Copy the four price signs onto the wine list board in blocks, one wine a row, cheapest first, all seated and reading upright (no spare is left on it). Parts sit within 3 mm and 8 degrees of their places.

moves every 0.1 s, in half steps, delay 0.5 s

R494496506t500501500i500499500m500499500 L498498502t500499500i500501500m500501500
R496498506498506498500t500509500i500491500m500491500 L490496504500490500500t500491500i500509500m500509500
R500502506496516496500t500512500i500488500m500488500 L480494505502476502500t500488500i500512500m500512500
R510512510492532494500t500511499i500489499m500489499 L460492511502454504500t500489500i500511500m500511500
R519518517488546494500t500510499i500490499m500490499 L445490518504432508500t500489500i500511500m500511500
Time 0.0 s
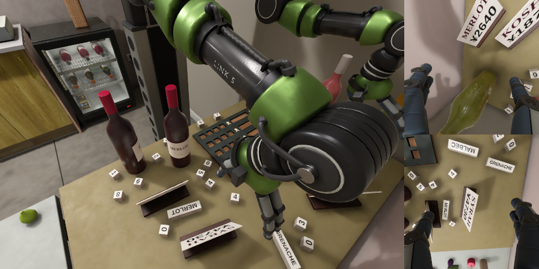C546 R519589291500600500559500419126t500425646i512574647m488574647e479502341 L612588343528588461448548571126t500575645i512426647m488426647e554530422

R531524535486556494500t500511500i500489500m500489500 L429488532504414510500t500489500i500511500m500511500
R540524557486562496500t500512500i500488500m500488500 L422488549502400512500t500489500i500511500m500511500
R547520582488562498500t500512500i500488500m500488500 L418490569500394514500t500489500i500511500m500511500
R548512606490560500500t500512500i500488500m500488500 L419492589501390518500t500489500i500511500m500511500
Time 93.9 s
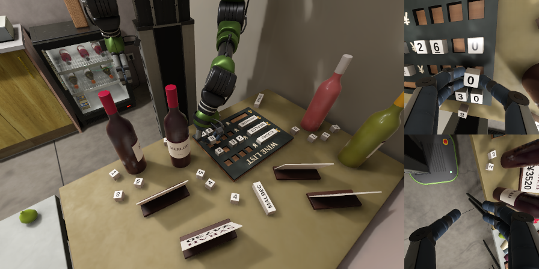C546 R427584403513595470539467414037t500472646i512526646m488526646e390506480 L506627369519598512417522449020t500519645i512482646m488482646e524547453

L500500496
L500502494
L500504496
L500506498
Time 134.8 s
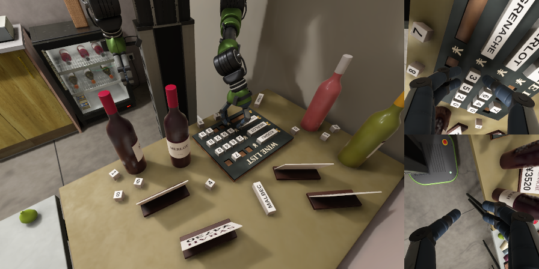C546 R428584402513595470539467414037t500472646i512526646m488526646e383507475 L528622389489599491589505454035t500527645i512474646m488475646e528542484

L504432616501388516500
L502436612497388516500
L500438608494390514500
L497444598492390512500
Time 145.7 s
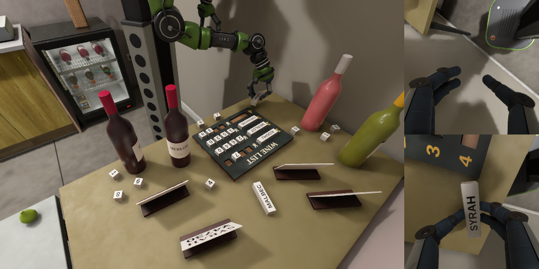C546 R562625436499600500417500556019t500483644i512519646m488519646e466546430 L509585527530595487413532537036t500527645i512474646m488474646e427508551

R458518453498518500500
R477510473
hold
hold
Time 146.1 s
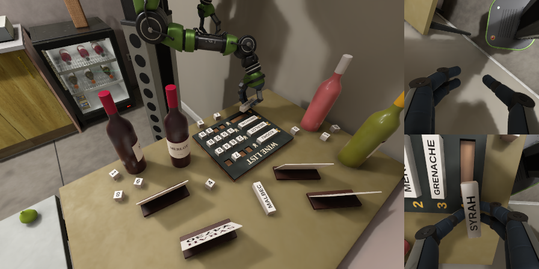C546 R548624419500600501431499572019t500483644i512519646m488519646e452547428 L509585527530595487413532537036t500527645i512474646m488474646e427508551

hold
hold
hold
hold
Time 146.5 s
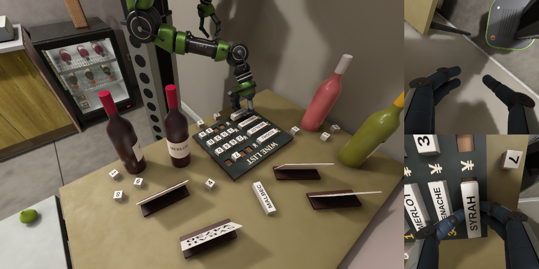C546 R539628409500600500441500580019t500483644i512519646m488519646e447546429 L509585527530595487413532537036t500527645i512474646m488474646e427508551

R502500502
hold
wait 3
R498500498504500502500
R498502496508500504500
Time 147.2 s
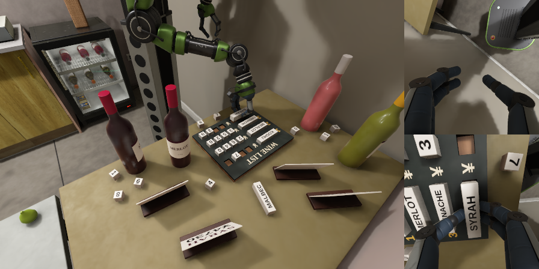C546 R539628409500600500441500580019t500483644i512519646m488519646e447546429 L509585527530595487413532537036t500527645i512474646m488474646e427508551

R498504496
R498506498
R498508500500498502500
R500508500
R500508500
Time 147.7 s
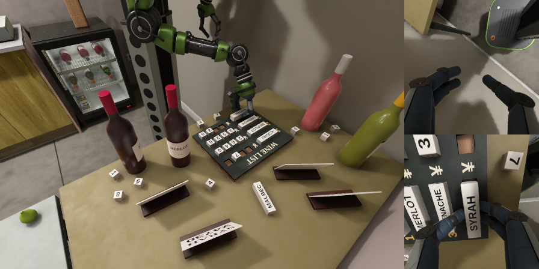C546 R539628409499600500441499580019t500483644i512519646m488519646e447546429 L509585527530595487413532537036t500527645i512474646m488474646e427508551

R500510500
R498508500
hold
hold
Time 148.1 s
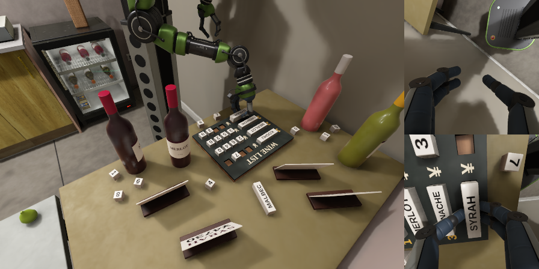C546 R539629409498600504441496580019t500483644i512519646m488519646e448546429 L509585527530595487413532537036t500527645i512474646m488474646e427508551

R500500500
hold
Rt500514495i500486495m500486495
R500500500t500506498i500494498m500494498
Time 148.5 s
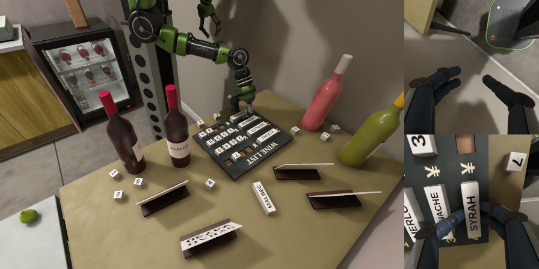C546 R539631409497600503440496580019t500483644i512519646m488519646e449546429 L509585527530595487413532537036t500527645i512474646m488474646e427508551

R500502500t500499500i500501500m500501500
Rt500499500i500502500m500502500
Rt500497500i500503500m500503500
R502490502500502500500t500496500i500503500m500503500
R504474504502502498500t500492501i500505500m500505500
R520462501502502496500t500493501i500504500m500504500
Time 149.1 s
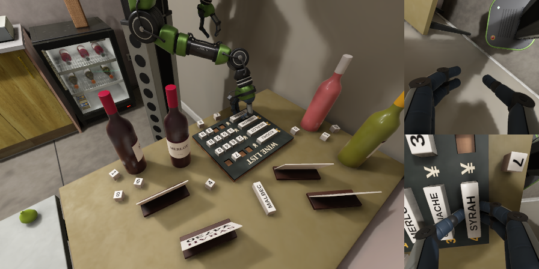C546 R539631409497600503440496580019t500482644i512519646m488519646e449546429 L509585527530595487413532537036t500527645i512474646m488474646e427508551

R540458495502504494500
R569466482502504492500
R595476471502504490500
R619490460502504488500
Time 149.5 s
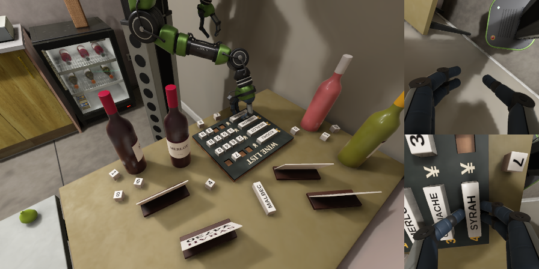C546 R539631409497600503440496580026t500480644i512522646m488522646e449546429 L509585527530595487413532537036t500527645i512474646m488474646e427508551

R632500451500504488500
R640510447500504488500
R640518445500504488500
R632522449500504488500
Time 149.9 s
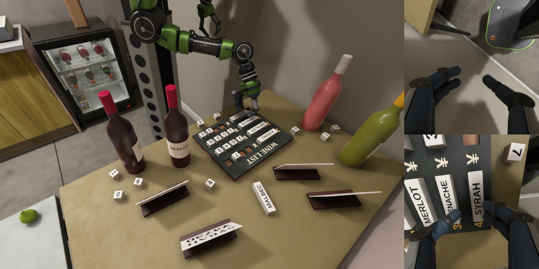C546 R545624408501600504442497581036t500473645i512526647m488526646e452546429 L509585527530595487413533537036t500527645i512474646m488474646e427508551

R619522454500504488500
R595518463500502490500
R569514472500500492500
R539510483500500494500
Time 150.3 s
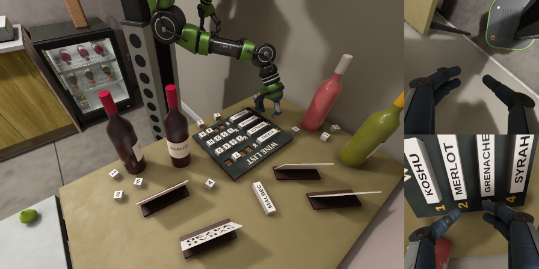C546 R568624400508600505444500583036t500473645i512526647m488526646e471545426 L509585527530595487413532537036t500527645i512474646m488474646e427508551

hold
R504500498
hold
hold
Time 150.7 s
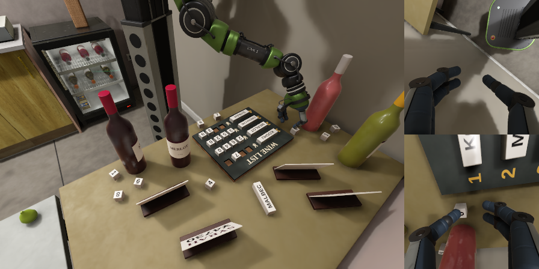C546 R590628392514599505446504584036t500473645i512526647m488526646e495538420 L509585527530595487413532537036t500527645i512474646m488474646e427508551

hold
hold
hold
R496498502
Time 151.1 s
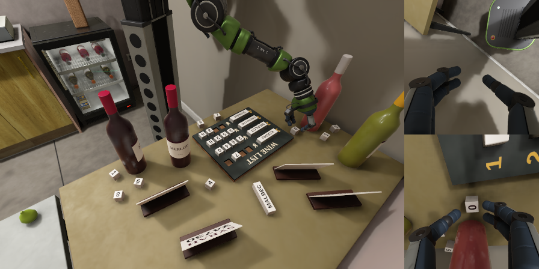C546 R595629390516599505446505584036t500473645i512526647m488526646e502534418 L509585527530595487413532537036t500527645i512474646m488474646e427508551

hold
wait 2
R498520498
R498536498
R500534500
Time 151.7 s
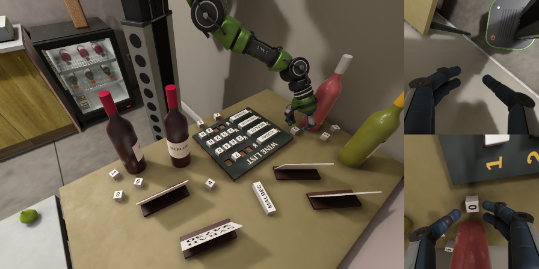C546 R595629390517598505446505584036t500473645i512526647m488526646e502534418 L509585527530595487413532537036t500527645i512474646m488474646e427508551

hold
hold
hold
hold
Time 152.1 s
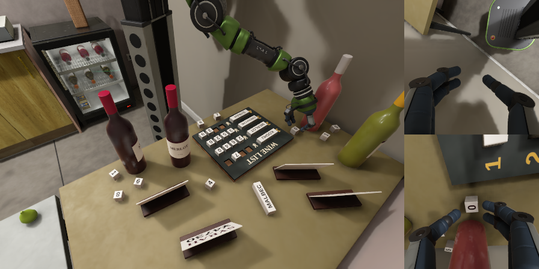C546 R595630390517598505446505584036t500473645i512526647m488526646e502534418 L509585527530595487413532537036t500527645i512474646m488474646e427508551

hold
R498500500t500504500i500496500m500496500
R498502500t500512500i500488500m500488500
Rt500509500i500492500m500492500
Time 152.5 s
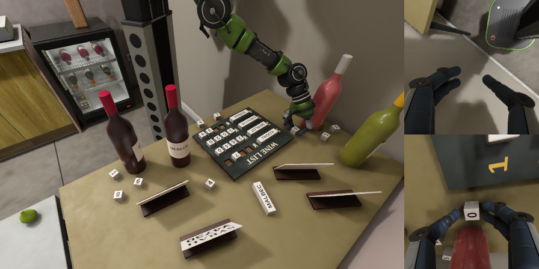C546 R595635390516599505446505584036t500473645i512526647m488526646e507531417 L509585527530595487413532537036t500527645i512474646m488474646e427508551

R498498500500504500500t500504499i500497499m500497499
R494484496500520500500t500506497i500496498m500496498
R490470492500540500500t500509496i500493497m500493497
R475454481498568500500t500508497i500493498m500493498
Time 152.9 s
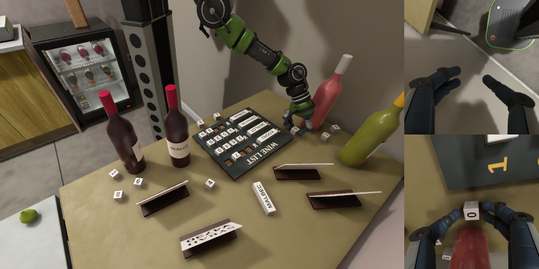C546 R595635390517598505446505584035t500474645i512526646m488526646e507531417 L509585527530595487413532537036t500527645i512474646m488474646e427508551

R459444467498590500500i500493498m500493498
R438440448498606500500
R418444433500612500500
R399452419500614500500
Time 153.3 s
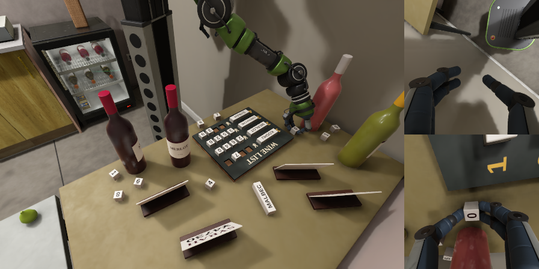C546 R595634390517599504449505586022t500481645i512519646m488519646e507531417 L509585527530595487413532537036t500527645i512474646m488474646e427508551

R385462410500614500500
R377472406500612502500
R373480404500612502500
R371488406500614502500
